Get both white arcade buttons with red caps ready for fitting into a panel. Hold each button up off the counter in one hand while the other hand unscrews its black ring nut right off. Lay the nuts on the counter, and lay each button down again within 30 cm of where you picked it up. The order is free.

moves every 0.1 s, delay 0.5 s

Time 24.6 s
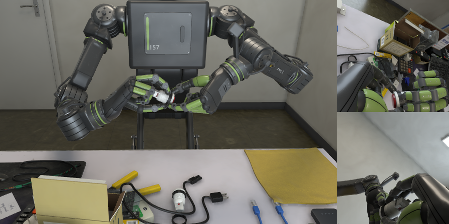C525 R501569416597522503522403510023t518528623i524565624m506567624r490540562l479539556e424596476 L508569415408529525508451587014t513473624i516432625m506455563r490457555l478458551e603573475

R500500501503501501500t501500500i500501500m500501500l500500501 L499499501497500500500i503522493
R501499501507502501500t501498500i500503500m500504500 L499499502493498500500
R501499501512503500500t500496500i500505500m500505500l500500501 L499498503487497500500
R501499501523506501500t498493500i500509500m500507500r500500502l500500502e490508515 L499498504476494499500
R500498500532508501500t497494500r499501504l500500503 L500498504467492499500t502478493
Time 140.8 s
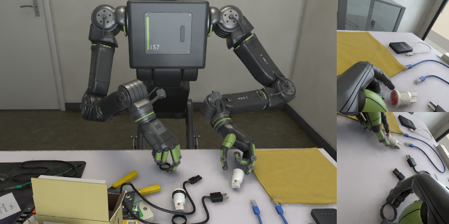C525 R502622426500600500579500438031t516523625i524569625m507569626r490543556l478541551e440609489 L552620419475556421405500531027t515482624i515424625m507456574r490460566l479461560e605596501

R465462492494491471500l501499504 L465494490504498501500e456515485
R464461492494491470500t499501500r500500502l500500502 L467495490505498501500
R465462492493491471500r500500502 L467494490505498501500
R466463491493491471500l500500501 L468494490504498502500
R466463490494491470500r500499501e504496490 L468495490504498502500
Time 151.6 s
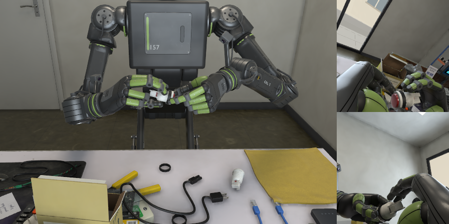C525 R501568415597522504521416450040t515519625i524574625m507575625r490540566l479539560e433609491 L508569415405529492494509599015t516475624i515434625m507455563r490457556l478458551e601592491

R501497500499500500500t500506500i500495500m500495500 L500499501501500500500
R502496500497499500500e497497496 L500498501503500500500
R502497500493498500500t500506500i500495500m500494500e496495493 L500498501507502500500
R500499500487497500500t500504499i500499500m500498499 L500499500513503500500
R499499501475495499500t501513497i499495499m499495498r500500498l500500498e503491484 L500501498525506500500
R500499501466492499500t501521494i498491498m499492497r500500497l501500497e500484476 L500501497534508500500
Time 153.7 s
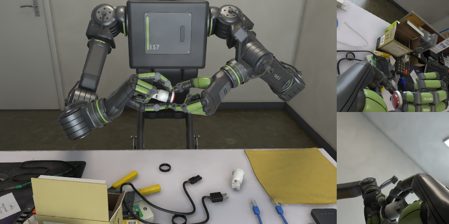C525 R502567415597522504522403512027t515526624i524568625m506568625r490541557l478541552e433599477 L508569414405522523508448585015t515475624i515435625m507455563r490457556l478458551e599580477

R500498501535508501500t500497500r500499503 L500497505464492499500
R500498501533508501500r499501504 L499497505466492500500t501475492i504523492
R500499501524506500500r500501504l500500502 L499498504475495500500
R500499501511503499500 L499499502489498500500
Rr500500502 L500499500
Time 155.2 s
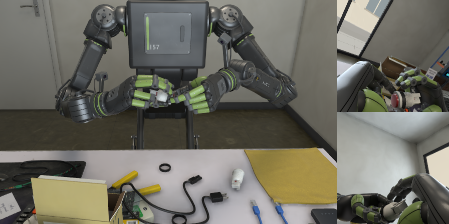C525 R502567415598522503520418447039t515519624i524574625m506574625r490541566l479539559e419603488 L508569415405529490493512599015t514475624i515434625m507455563r490457556l478458551e601592491

R499499501464491499500t501518495i499493498m500493497r500500497l501500497 L500501497536509500500
R499499501466492499500t501522493i499490497m500491496e522489475 L500500498534508500500
R499498502475494499500m500490497r500500497l501501497 L500499500524506500500t504475492
R500498502488497500500t500517495i499491498m500490497r500500497 L500498502511503500500
R500498502t499513497i499493499m500491497l500501498
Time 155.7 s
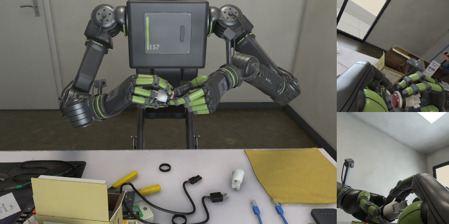C525 R502567415597522503522406475029t516524624i524568625m506568625r490541566l478539559e426603484 L508570414404528504499481598015t514475624i515434625m507455563r490457556l478458551e602586485

Rt499512497i499494499m500492497r500500497l500500498 L499499502
Rt498512497i499495499m500493498l500500498
Rt498509498i500497499m500495498r500500497l500501498
Rt498507498i500498499m500496498l500501498
Rt498506499i500499500m500497499r499501498 L499499500
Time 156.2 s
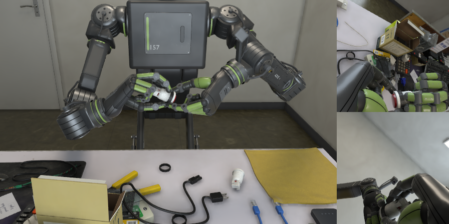C525 R502567415597522503521403513023t517528624i524565625m506567625r490541561l479540555e432599477 L508569414405522522508447585015t513475624i515434625m507455563r490457556l478458551e600580477

Rt497505499l500501499
Rt498507499i500498500m500496499 L499499501t506475492i504523492
Rr500501499
Rt498506499m501497499
Rt498504499i500499500m500498499
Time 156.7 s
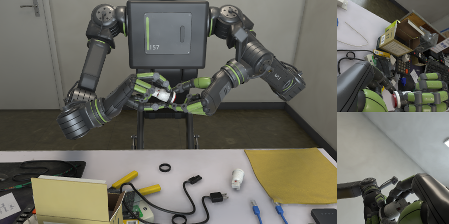C525 R502567415597522503522403512024t517527624i524566625m506567625r490541557l479541552e432599477 L508570414405522522508448585015t513475624i515434625m507455563r490457556l478458551e599580477

R501499502501500500500t500501500m500499500 L499499501499500500500
R501499502503500500500t500499500i500501500m500501500r500499500 L499499501497499500500
R501499501507501500500t500497500i500503500m500503500 L499498502493498499500
R501499501513503500500t500496500i500506500m500505500 L499497502486497499500
R500499501525506501500t500493499i500509500m500509500r500499502l501498502 L500498503475494500500
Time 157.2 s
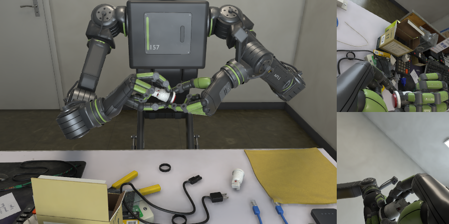C525 R502567415597522503522403512024t516527624i524566625m506567625r490542556l478542551e432599477 L508570414405522522508448585015t514475624i516434625m507455563r490457556l478458551e599580477

R500499501535508501500t499495500m500508501r500499506l500498505 L500498504465492500500
R500499501536509501500i500503500m500503500r500499505l501498505 L500497506464492500500
R500498501530508501500l500499502e477501515 L500497505469493500500
R500498500517505500500m501498500r500500502l500500502 L499499502482496500500
R500499500506502499500r500500502l500500502 L499500501
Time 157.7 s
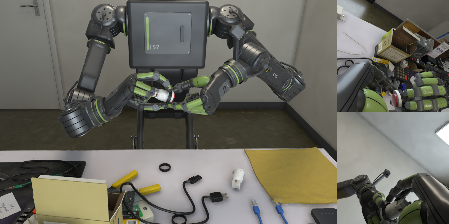C525 R502567415597522504523403488036t516521624i524572625m506573625r490541557l478541552e429602481 L508570414405527511502469595015t517475624i515434625m507455563r490457556l478458551e601584482

Rr500500502
Rr500500502l500500502
Rr500500502
hold
Rl501500501
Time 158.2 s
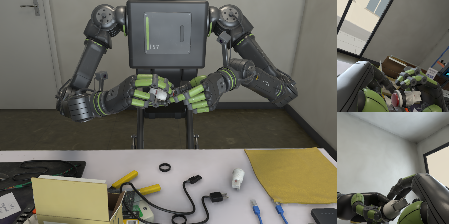C525 R502567415597522503520418446042t515518625i524575625m507576625r490540563l478539557e419603488 L507569415405529489493512599015t517475624i515434625m507455563r490457556l478458551e601592491

L501498501
hold
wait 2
R500499501499499500500t500506500i500496500m500495500 L499499501500500498500
R500499501497499500500 L499499501502501497500
R500499501493499500500t500505500i500496500m500495500 L500499500507502498500
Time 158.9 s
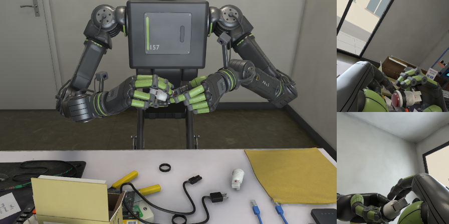C525 R502567415598522503520418446042t515518625i524575625m507575625r490540566l479539560e419603488 L508569415405529490493512599015t517475624i515434625m507455563r490457556l478458551e601592491

R499499501486497500500t500504500i500496500m500496500 L500500499514503499500
R499499501474494500500i500496500 L500501498526506500500
R499500501465492499500t500504499i499500500 L500501497536508501500
R499500501464491499500t500511497i499498499m499496498r500501498l500500498 L500500498536508500500
R499499502469492499500t500515496i499496499m499494498r500500497l500500497 L500500499530507500500
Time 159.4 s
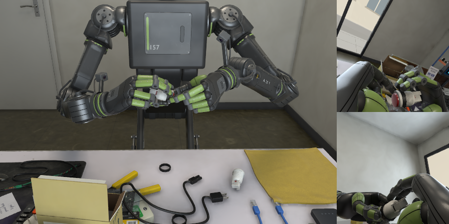C525 R502567415597522503521415451032t515524625i524571625m507570625r490540566l479539560e421603488 L508569415405532492494507600015t517475624i515434625m507455563r490457556l478458551e602590489

R499498503481495499500t500510497i500496499m500495498r500500497l501500497 L500499500518505500500
Rt500511497i500495499m500493498r500500497l501500497 Lt501476492
Rt500512497r500500497
Rt500514496i499495499m500492497r500500497l500500498
Rt500511497i499496499m500494498
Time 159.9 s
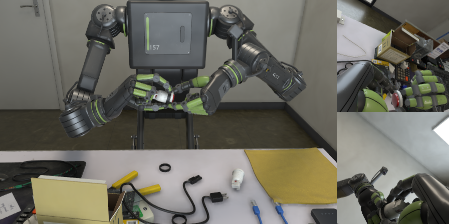C525 R502568415597522503522403507027t516527624i523569625m506569625r490540564l479539558e431600478 L507570414406526522507452587015t517475624i516434625m507455563r490457556l478458551e600580477

R499499500501501500500t500504499i500499499m500498499r500500501l500500501 L500499500499499500500
R499499501503501500500t500499500i500501500m500501500 L500499501498499500500
R499499501507502501500t500497500i500504500m500504500 L501498502493498500500
R500498501514503501500t500495500i500505500m500505500e497507510 L501498502485497500500
R501499501526506501500t500494500i500505500m500505500r500500502l500500502 L500498503474494499500
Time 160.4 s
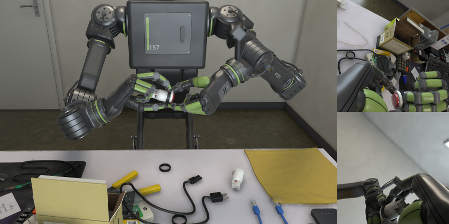C525 R502568416597522504521403513026t515527624i523568625m506568625r491540560l479539554e432599477 L507570415406524525509448585015t516475624i516434625m507455563r490457556l478458551e599579476

R501499500536508501500i500503501 L499498504464492499500
R500498501536509501500r500500502 L499497506463492500500
R500498501531508500500m501500500r500500502l500500502 L499497505469493500500
R500499501518505499500 L499498503481496500500
R500500500506502500500r499500502
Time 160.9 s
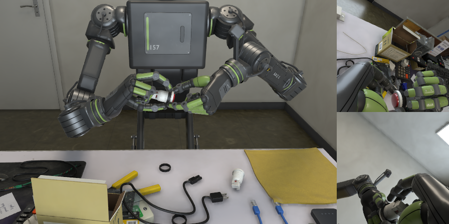C525 R502568415597523504523403488037t515521624i524573624m506574625r491540562l479539556e429602481 L508570414406530513503469595015t516475624i515434625m507455563r490457556l478458551e602582481

Rl500500501
hold
Rt500504500i500495500m500495500
R499498502499499500500 L500499502501500501500
R499498502497499500500t500504500i500495500m500495500 L500499501503500501500
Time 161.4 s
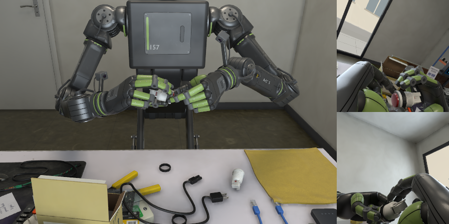C525 R502567415597522503520419445041t515519624i524575625m507575625r490540565l479539559e419603488 L508569415406532489493514599015t516475624i515434625m507455563r490457556l478458551e602591490

R500499502492498500500t500503500i500496500m500496500 L500499500508501500500
R500499501486497499500t500503500 L500499499514503500500
R499499501474494499500t500503500i500499500 L500500498526506501500
R499500501464492499500t501507499i500495499m500496499r500501499l501500499e529496479 L500501497536508501500
R499500501463491499500t501516496i499491498m499492497r500500497l501500497 L500500497537508500500
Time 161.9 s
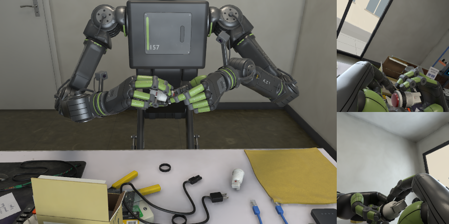C525 R502567415597522504521418447032t515522624i524570625m507570625r490540566l478539560e419603488 L508569415406531490493511599015t516475624i515434625m507455563r490457556l478458551e602591490

R500499502468492499500t501521494i499489497m499489496 L500500499532508500500
R499498502481496500500t500516496i499493498m500492497r500500497l501500497 L500499501518505500500
Rt500512498m500493498r500500497
R499499502499499500500t499510498i499494499l501500498 L500498502501500499500
Rt499509498i499495499m500494498r500500497l500500498
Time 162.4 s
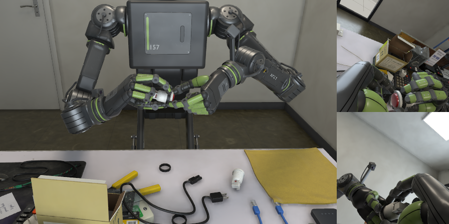C525 R502568415597522503522403496027t516525624i524566625m506568625r490540565l479539558e430601480 L508570414405528516504461592015t515475624i515434625m507455563r490457556l478458551e601581479

R500499500500500500500t499508498i499496499m500496499l500500498
Rt499506499i500497499r500501498l500501498
Rt499505499i500498499m500497499 L500499501
Rt500502500i500499500m500498500 L500499501499500500500
R499499501501501500500t500501500i499500500m500499500r500499501l500499501 L500499501498500500500
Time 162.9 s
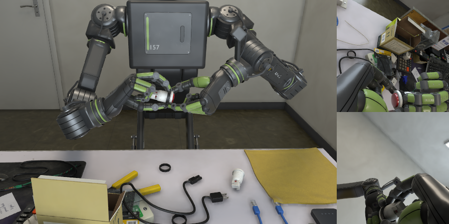C525 R502567416598522504521403514027t515525624i524566626m506567625r490539560l479539555e432599477 L508569415406524524508446584015t515474624i515434625m507455563r490457556l478458551e600578476

R500499501505501500500t500498500i500502500m500502500 L500498502495499500500
R500499501511502501500t500496500i500504500m500504500 L500498503490498500500
R500499501520505501500t500493500i500509500m500508499r500500502l500500502 L500498503480495500500
R500499501532508501500t500496500i500507500m500506500e486513523 L500498503467492500500
R500499501538509501500m500503500r500500502 L499497505462491500500
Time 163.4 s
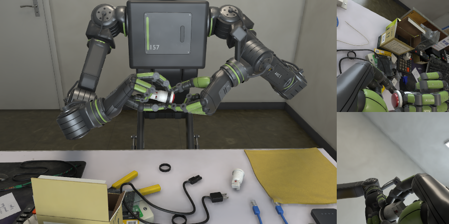C525 R502567415597522503521403513029t515523625i524567626m506568626r490540559l478540553e432599477 L508570414406525524508448585015t515474624i515434625m507455563r490457556l478458551e600579476

R500498501535508500500r500500502l501500502 L499497505464492500500
R500498501525506500500r500500502 L499498504474495499500
R500499501512503500500r500500502 L499499502488497500500
Rr500500502l500500502
R500499501
